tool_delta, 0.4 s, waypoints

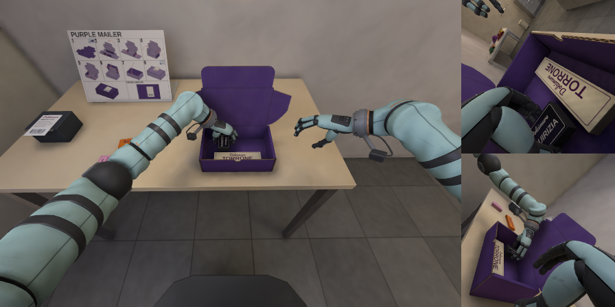R 215 364 343, -33 93 19, -81 -38 46, 48, tips 13 9 104, 18 70 105, 4 70 105. L -21 494 451, 0 99 15, -100 0 0, 40, tips 13 -8 105, 18 -60 105, 4 -61 105. Base. Head 0 42. Camera 1330, 0 78 62, 100 0 0

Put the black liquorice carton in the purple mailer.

R500500500500500500499t500500500i500500499m500500500 L502499518500500500485t501488499i500508498m499505499 B500500500 E499500
